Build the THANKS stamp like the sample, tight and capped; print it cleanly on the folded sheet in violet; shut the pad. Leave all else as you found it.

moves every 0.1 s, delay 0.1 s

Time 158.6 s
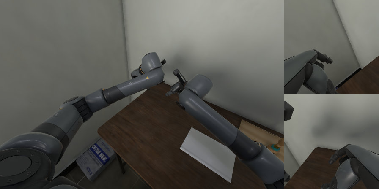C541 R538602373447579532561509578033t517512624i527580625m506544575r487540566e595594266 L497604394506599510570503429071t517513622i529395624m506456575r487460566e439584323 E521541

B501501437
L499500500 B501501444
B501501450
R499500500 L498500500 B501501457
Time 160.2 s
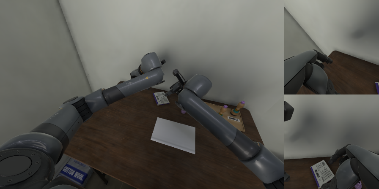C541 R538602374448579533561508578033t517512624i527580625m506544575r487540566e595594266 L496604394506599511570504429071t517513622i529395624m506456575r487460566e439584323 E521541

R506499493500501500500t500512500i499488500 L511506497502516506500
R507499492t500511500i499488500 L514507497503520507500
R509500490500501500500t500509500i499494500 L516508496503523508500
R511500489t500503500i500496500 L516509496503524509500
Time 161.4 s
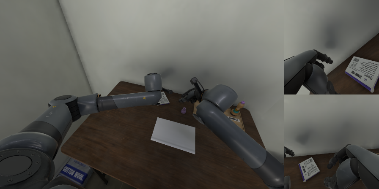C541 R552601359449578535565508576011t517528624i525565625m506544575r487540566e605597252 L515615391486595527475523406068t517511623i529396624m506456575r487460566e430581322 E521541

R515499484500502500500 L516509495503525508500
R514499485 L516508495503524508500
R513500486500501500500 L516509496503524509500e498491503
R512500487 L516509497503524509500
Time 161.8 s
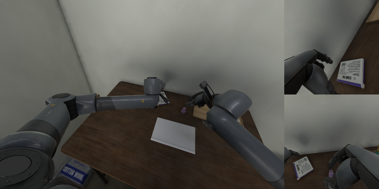C541 R559601352450578536567508574011t517528624i525565625m506544575r487540566e609597244 L522618389485592537440521423068t517511623i529396624m506456575r487460566e429579322 E521541

R511500489499501500500 L515509496502525509500
R509499490 L515508496502524508500
R508500491500501500500 L513508496503523507500
R507500493 L513507496502520507500
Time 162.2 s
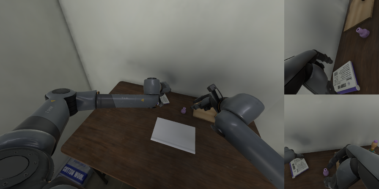C541 R563601347450579537568509573011t517528624i525565625m506544575r487540566e612597238 L529622388488589545414513450068t517511623i529396624m506456575r487460566e429575324 E521541

R505500495 L510505497502516506500
R504500496 L507504498501511504500
L503503499500506502500
L501500500500502500500
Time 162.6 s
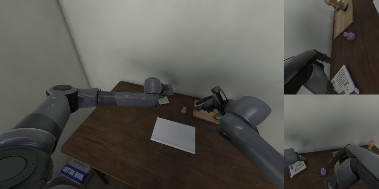C541 R565601345450579537568509573011t517528624i525565625m506544575r487540566e613597235 L532624387491587549405507470068t517511623i529396624m506456575r487460566e430572325 E521541

R500499500500501500500
hold
hold
L499508503500500499500
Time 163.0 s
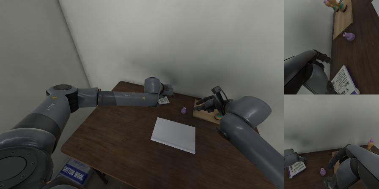C541 R566601345451579538569509572011t517528624i525565625m506544575r487540566e613597235 L533624387491587549405507471068t517511623i529396624m506456575r487460566e431571325 E521541

L498516506500500498500
L498519508500500498500
L498516508
L499509505
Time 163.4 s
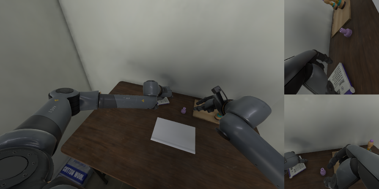C541 R566601345451579537569509572011t517528624i525565625m506544575r487540566e613597235 L532630390493587549405509471068t517511623i529396624m506456575r487460566e431575324 E521541

L500503502
hold
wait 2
L500502500
L500504500
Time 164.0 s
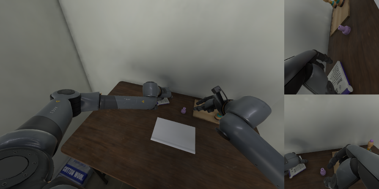C541 R566601345451579537569509572011t517528624i525565625m506544575r487540566e613597235 L532632391493587549405509471068t517511623i529396624m506456575r487460566e432576324 E521541

L500505500e501501500
L500506500e501501500
L500506500e501502499
L500506499e501503499
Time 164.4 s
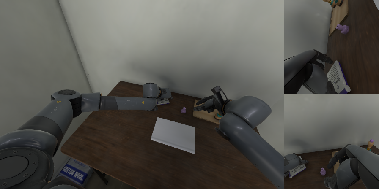C541 R566601345451579537569509572011t517528624i525565625m506544575r487540566e613597235 L532634391493587550405509471068t517511623i529396624m506456575r487460566e432577324 E521541

L500500500
hold
hold
hold
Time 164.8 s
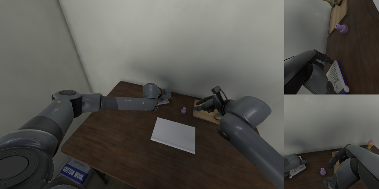C541 R566601345451579537569509572011t517528624i525565625m506544575r487540566e613597235 L532635391493587549405509471069t517511622i529396624m506456575r487460566e432577324 E521541

hold
hold
Lt500498501i499504501
Lt500495501i499508501
L500500499t500496501i499508501
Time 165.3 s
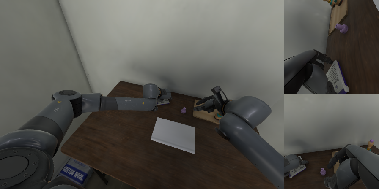C541 R566601345451578537569509572011t517528624i525565625m506544575r487540566e613597235 L532635391493587549405509471067t517511623i529399625m506456575r487460566e432577324 E521541

Lt500495501i499505500
Lt501493501i500504500
Li500504500
Lt501494500i499505500
Lt501495500i500505500
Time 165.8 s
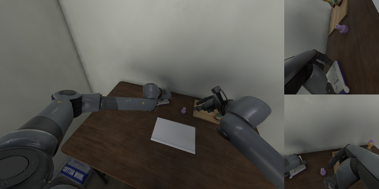C541 R566601345451578538569509572011t517528624i525565625m506544575r487540566e613597235 L532634391493587549405509471056t516505623i528408625m506456575r487460566e432577324 E521541

Lt501499500i500500499
Lt502494502i500504501
Lt501488502i499509501m500500497r500500497
Lt502484502i499513501
Lm500500497r500500497
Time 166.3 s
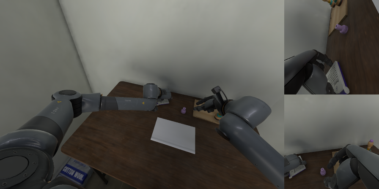C541 R566601345451578538569509572011t517528624i525565625m506544575r487540566e613597235 L532634391493587549405509471054t515503624i527410625m506456573r487460565e432577324 E521541

Li499512500m500500497r500500497
Lm500500497r500500497
Lm500500497r500500497
Lm500500497r500500497
R500500501
R498504508 L498500499501503499500m500500497r500499498
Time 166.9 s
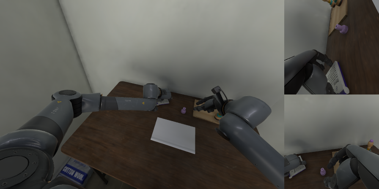C541 R566601345451578538569509572011t517528624i525565625m506544575r487540566e613597235 L532634391493587549405509471053t515503624i527411625m506456568r487460560e432577324 E521541

R494510518 L496499497501508499500
R490516531 L494499496500512500500
R488520540500499501500 L493499495500514500500m500499498r500499499
R486524546499499501500 L493499495500516500500
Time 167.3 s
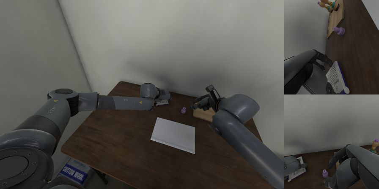C541 R563605353451579537569509572011t517528624i525565625m506544575r487540566e610598241 L531634389498586550402509481053t515503624i527411625m506456565r487459558e429574324 E521541

R485526549 L493500495500517500500
R485526549 L493500495500517500500
R485527549500500501500e474496536 L493500495499515500500
R486525547e474493535 L495501495499512500500
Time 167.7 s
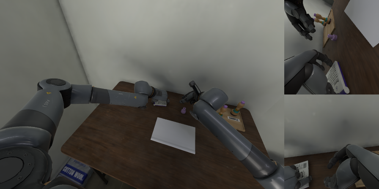C541 R557616373449579535568511573011t517528624i525565625m506544575r487540566e600599256 L528634387510586550401509505053t515503624i527411625m506455563r487458557e426563325 E521541

R487523545500500500500 L496502496499509500500
R489519536500500500500 L497502498500505500500
R492513526 L498502500
R496508513
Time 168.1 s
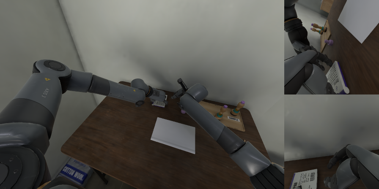C541 R551625391449579534567512573011t517528624i525565625m506544575r487540566e588596270 L527634386517586548402509519053t515503624i527411625m506455563r487458557e429550327 E521541

L499502500499500500500
hold
R500500500
L501501499
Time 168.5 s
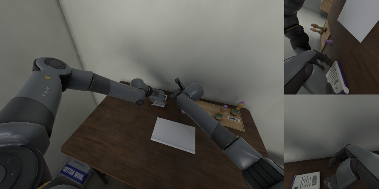C541 R550627394449579535567512573011t517528624i525565625m506544575r487540566e585595273 L526634386517586548402509519053t514502624i527410625m506455563r487458557e430549328 E521541

hold
R500503501
R498509503
R496514504500501500500 Lt505486502r500499499
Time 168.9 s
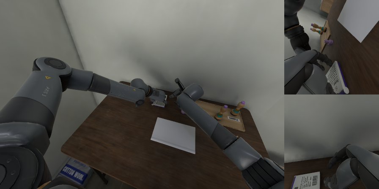C541 R550628394449579535567512573011t517528624i525565625m506544575r487540566e585595273 L526634386517586547402509519053t514502624i527410625m506455563r487458557e430549328 E521541

R496515504
R496513503
hold
hold
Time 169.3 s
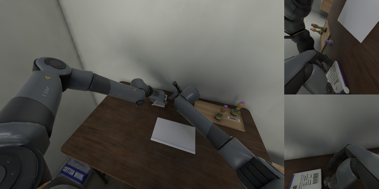C541 R548634396449579535568512573011t517528624i525565625m506544575r487540566e581596273 L526634386517586547402509519053t515502624i527410625m506455563r486457556e430549328 E521541

hold
R500501500
R500503500
R500505500
